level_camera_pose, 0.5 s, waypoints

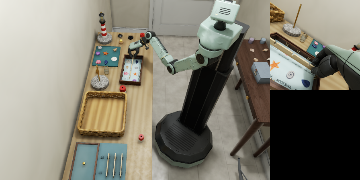R -19 1431 1516, -8 100 -4, -99 -7 13, 0, tips 19 48 149, 29 66 150, 7 66 150, -13 52 68. Base. Camera 1522, 0 79 62, 100 0 0
R495858629492600496401493513000t500500500i500500500m500500500r500500500 B500500500

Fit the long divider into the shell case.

R495859629492600497401492513000t503525490i498486495m499489495r500499501
